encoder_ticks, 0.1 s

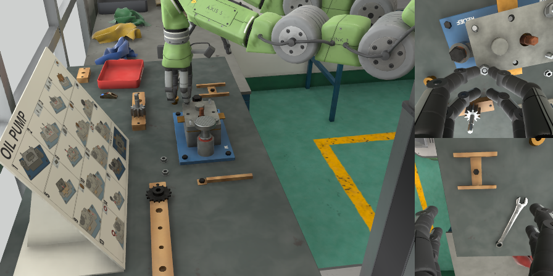R joints 33 -13 92 32 123 144 90, 445 -432 111, 0 0 -100, 100 1 0, 126, tips 18 -74 147, 18 74 146, -18 74 147, -18 -75 147. L joints -38 38 37 28 47 -130 -18, 538 -167 93, 0 -1 -100, 23 97 -1, 10, tips 19 13 147, 18 -13 147, -18 -12 147, -18 12 147. Torso joints 825. Base. Camera 584 834 606, -10 -84 -54, -99 12 -2
2420,1894,3095,2416,3447,3685,3070,126,18,-74,147,18,74,146,-18,74,147,-18,-75,147,1611,2483,2467,2371,2583,574,1840,10,19,13,147,18,-13,147,-18,-12,147,-18,12,147,825,0,0,2048

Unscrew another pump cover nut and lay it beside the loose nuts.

2421,1895,3094,2416,3447,3685,3070,126,18,-74,146,18,74,147,-18,74,147,-18,-74,147,1601,2505,2415,2408,2594,556,1527,4,19,7,147,18,-8,147,-18,-6,147,-18,7,147,825,0,0,2048
